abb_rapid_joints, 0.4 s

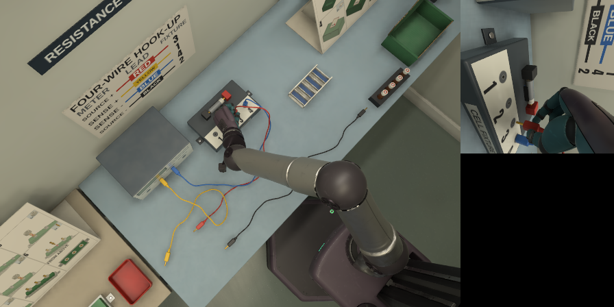R joints -6 43 7 95 79 -44 -114, 662 -43 82, 11 -76 -64, 99 14 1, 2, tips 17 35 124, 16 60 125, 7 45 63, -10 43 56, -22 41 51. Torso joints 676. Base. Camera 406 242 1160, 15 -16 -98, -72 -69 0
MoveAbsJ [-5.7,43.5,6.8,94.8,79.3,-43.7,-113.7], vmax, fine, tool0;
g_MoveTo 2.2;
Set_thumb [16.7,35.2,124.3];
Set_index [15.6,59.9,125.2];
Set_middle [6.8,44.9,62.9];
Set_ring [-9.9,42.7,56.1];
Set_little [-21.7,41.4,51.3];
Set_torso [676.2];
Set_base [0.0,0.0,0.0];

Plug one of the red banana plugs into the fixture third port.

MoveAbsJ [-5.6,44.7,7.0,93.1,82.2,-44.0,-118.3], vmax, fine, tool0;
g_MoveTo 0.0;
Set_thumb [16.8,41.9,122.3];
Set_index [16.2,52.3,122.9];
Set_middle [6.8,45.0,62.8];
Set_ring [-10.1,42.3,56.4];
Set_little [-21.4,41.4,51.3];
Set_base [-0.1,0.0,0.0];
